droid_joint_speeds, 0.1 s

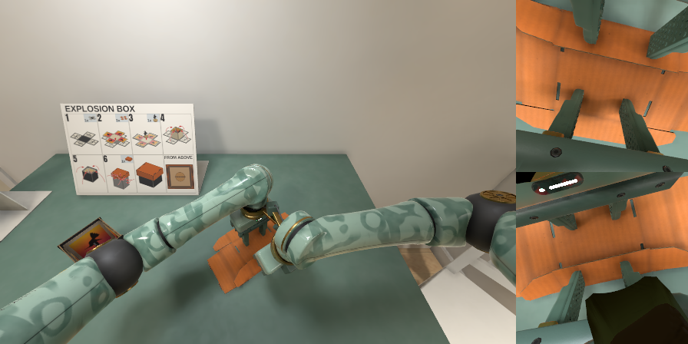R joints 81 28 -99 120 71 -87 91, 418 -33 826, 32 21 -92, 56 -83 0, 45. L joints 60 6 -61 84 93 -131 -37, 483 7 814, 1 0 -100, -56 83 0, 45. Torso joints 284. Base. Camera 171 0 1327, 75 -1 -66, -1 -100 0

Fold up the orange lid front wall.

[0.00, 0.00, 0.00, 0.00, 0.00, 0.00, 0.00, 0.59, 0.00, 0.00, 0.00, 0.00, 0.00, 0.00, 0.00, 0.59, 0.000, 0.000, 0.000, 0.00]
